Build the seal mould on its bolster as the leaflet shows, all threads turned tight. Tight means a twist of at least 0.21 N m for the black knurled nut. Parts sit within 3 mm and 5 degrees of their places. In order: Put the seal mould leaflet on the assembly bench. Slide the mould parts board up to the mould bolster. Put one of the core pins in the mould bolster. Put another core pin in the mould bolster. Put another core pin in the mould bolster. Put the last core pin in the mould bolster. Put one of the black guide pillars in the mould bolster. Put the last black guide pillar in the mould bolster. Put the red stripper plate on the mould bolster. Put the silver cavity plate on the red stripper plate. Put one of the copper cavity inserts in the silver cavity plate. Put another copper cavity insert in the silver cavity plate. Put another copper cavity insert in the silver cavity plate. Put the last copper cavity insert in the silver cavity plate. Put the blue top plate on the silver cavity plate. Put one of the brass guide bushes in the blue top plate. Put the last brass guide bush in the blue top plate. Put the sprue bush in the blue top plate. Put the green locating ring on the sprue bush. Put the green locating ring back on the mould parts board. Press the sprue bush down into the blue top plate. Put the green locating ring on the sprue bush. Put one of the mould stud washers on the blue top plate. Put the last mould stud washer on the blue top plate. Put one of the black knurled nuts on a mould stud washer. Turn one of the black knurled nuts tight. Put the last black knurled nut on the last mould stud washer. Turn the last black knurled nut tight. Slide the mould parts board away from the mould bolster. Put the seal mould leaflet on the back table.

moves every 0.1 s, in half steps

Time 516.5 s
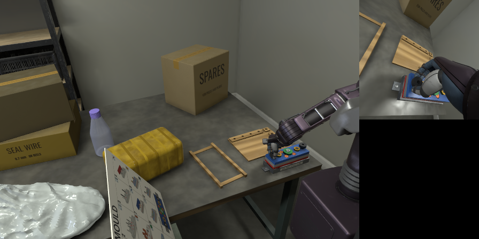C532 R580670445500600500506500600019t509522604i519552605m504554606r492535548l482534544e640595421

hold
Rt507527490m501485493r499501499l500501499
hold
hold
Rt504514496i499494498m499492497
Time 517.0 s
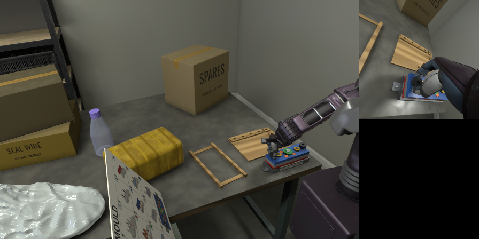C532 R580670445500600500508500600019t510521604i519552605m506554606r491535547l482535543e639594421

Rt499500500i499500500m499500500r501499500l500499501
Rt499498500i500502500m499502500
Rt500496500i500504500m499504500
Rt501493499i500509500m499509499r500500501l500500501
R501500498t503495500m500508499r499500504l500500503
